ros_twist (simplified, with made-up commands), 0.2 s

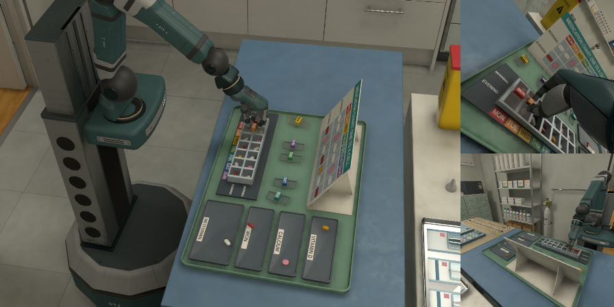R 497 -52 53, -2 -11 -99, 100 1 -2, 2, tips 15 35 125, 16 59 125, 7 43 69. Base. Camera 780 -1377 1275, -19 69 -70, 97 23 -3

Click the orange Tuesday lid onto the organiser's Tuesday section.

twist: {linear: {x: -0.005, y: 0.000, z: -0.031}, angular: {x: 0.00, y: 0.00, z: 0.00}}
gripper: {position: 0.000}
thumb: {thumb_x: 0.006, thumb_y: 0.005, thumb_z: -0.004}
index: {index_x: 0.000, index_y: 0.000, index_z: 0.000}
middle: {middle_x: 0.000, middle_y: 0.000, middle_z: 0.000}
cmd_vel: {linear: {x: 0.000, y: 0.000}, angular: {z: 0.00}}
